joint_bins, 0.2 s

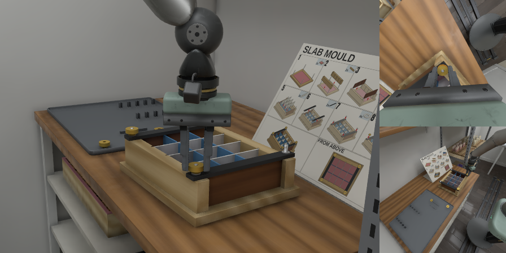R joints 15 35 -13 104 11 42 86, 506 -216 107, 0 0 -100, -87 50 0, 25. Torso joints 584. Base. Camera 128 -878 400, 46 84 -29, 88 -48 2

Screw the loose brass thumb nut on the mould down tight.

113 131 107 128 148 131 196 1 128 128 128 128
